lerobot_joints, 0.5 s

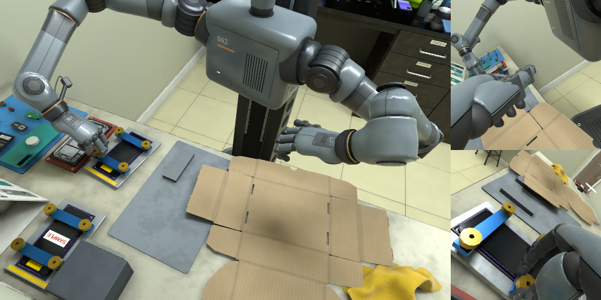R joints 86 79 -105 87 -32 66 81, 520 -227 869, -1 1 -100, -18 98 1, 16, tips 16 30 123, 25 59 123, 6 65 125, -14 43 56. L joints -12 67 45 134 137 -103 -30, 295 287 1004, -20 -11 -97, -12 99 -9, 0, tips 67 -95 79, 27 -81 105, 6 -85 111, -16 -79 106. Torso joints 546. Camera 755 350 1516, -55 -33 -77, -57 82 5
{"right_j1.pos": 86.2, "right_j2.pos": 78.7, "right_j3.pos": -104.9, "right_j4.pos": 86.6, "right_j5.pos": -32.3, "right_j6.pos": 66.0, "right_j7.pos": 81.2, "right_grip.pos": 16, "right_thumb_x.pos": 15.6, "right_thumb_y.pos": 30.0, "right_thumb_z.pos": 122.8, "right_index_x.pos": 24.7, "right_index_y.pos": 59.4, "right_index_z.pos": 123.0, "right_middle_x.pos": 5.6, "right_middle_y.pos": 65.2, "right_middle_z.pos": 124.5, "right_ring_x.pos": -13.6, "right_ring_y.pos": 43.2, "right_ring_z.pos": 56.1, "left_j1.pos": -12.1, "left_j2.pos": 67.4, "left_j3.pos": 45.3, "left_j4.pos": 133.8, "left_j5.pos": 136.5, "left_j6.pos": -103.4, "left_j7.pos": -30.0, "left_grip.pos": 0, "left_thumb_x.pos": 67.2, "left_thumb_y.pos": -94.8, "left_thumb_z.pos": 79.5, "left_index_x.pos": 27.2, "left_index_y.pos": -81.1, "left_index_z.pos": 104.8, "left_middle_x.pos": 5.6, "left_middle_y.pos": -84.7, "left_middle_z.pos": 111.2, "left_ring_x.pos": -15.8, "left_ring_y.pos": -78.9, "left_ring_z.pos": 105.9, "t1.pos": 545.8}

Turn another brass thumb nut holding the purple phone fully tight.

{"right_j1.pos": 87.8, "right_j2.pos": 81.1, "right_j3.pos": -107.4, "right_j4.pos": 90.1, "right_j5.pos": -31.3, "right_j6.pos": 59.4, "right_j7.pos": 87.3, "right_grip.pos": 1, "right_thumb_x.pos": 22.6, "right_thumb_y.pos": 53.0, "right_thumb_z.pos": 114.8, "right_index_x.pos": 24.2, "right_index_y.pos": 53.9, "right_index_z.pos": 121.5, "right_middle_x.pos": 5.6, "right_middle_y.pos": 49.2, "right_middle_z.pos": 117.5, "right_ring_x.pos": -13.4, "right_ring_y.pos": 43.3, "right_ring_z.pos": 56.1, "left_j1.pos": -12.0, "left_j2.pos": 67.5, "left_j3.pos": 45.0, "left_j4.pos": 133.6, "left_j5.pos": 136.4, "left_j6.pos": -103.3, "left_j7.pos": -30.1, "left_grip.pos": 0, "left_thumb_x.pos": 66.6, "left_thumb_y.pos": -95.1, "left_thumb_z.pos": 79.3, "left_index_x.pos": 27.7, "left_index_y.pos": -80.7, "left_index_z.pos": 105.2, "left_middle_x.pos": 5.6, "left_middle_y.pos": -84.9, "left_middle_z.pos": 111.2, "left_ring_x.pos": -15.8, "left_ring_y.pos": -79.0, "left_ring_z.pos": 105.2, "t1.pos": 546.0}
